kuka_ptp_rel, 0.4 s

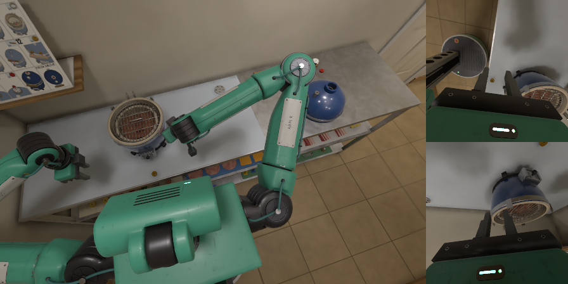R joints 114 31 -98 135 -109 72 84, 458 -22 234, 53 26 -81, -45 90 -1, 26. L joints 123 73 -99 135 -68 99 -26, 370 310 252, 0 0 -100, 100 1 0, 35. Torso joints 577. Base. Camera 45 -76 940, 40 -11 -91, -29 -96 -1

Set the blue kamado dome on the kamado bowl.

R: PTP_REL {A1 -0.19, A2 18.23, A3 -1.70, A4 -1.43, A5 10.65, A6 -6.03, A7 -29.45}
L: PTP_REL {A1 -0.06, A2 0.05, A3 -0.04, A4 -0.01, A5 -0.08, A6 -0.04, A7 -0.07}
